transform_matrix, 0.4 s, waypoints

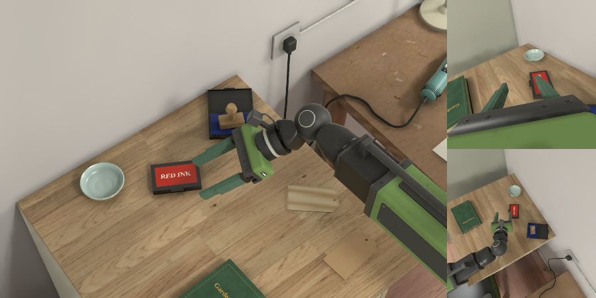R 338 -662 88, 80 -31 -52, -34 -94 4, 70. Camera 725 64 1359, -30 -49 -82, -85 52 -1
matrix: 0.500 -0.337 0.798 0.338 -0.139 -0.941 -0.310 -0.662 0.855 0.044 -0.517 0.088; gripper: 0.070

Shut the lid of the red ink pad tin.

done
